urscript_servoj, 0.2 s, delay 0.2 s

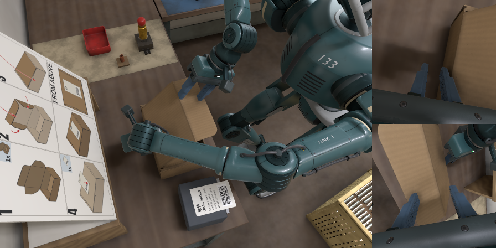R joints 138 14 -118 113 -81 63 3, 441 -22 966, 50 -1 -87, 87 -3 50, 55. L joints 92 8 -103 48 -58 67 -58, 601 -7 814, -1 -43 -90, -100 2 0, 22. Torso joints 263. Base. Camera 622 376 1591, -19 -44 -88, -94 33 4
servoj([2.4158, 0.2484, -2.0596, 1.9669, -1.4100, 1.0925, 0.0551]) # right
rq_move(127) # right
servoj([1.5999, 0.1412, -1.8017, 0.8380, -1.0198, 1.1674, -1.0116]) # left
rq_move(204) # left
set_torso([0.263])
set_base([0.000, 0.000, 0.0000])

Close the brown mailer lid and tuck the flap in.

servoj([2.4083, 0.2466, -2.0656, 1.9726, -1.4235, 1.0842, 0.0628]) # right
servoj([1.6000, 0.1421, -1.8017, 0.8393, -1.0202, 1.1667, -1.0089]) # left
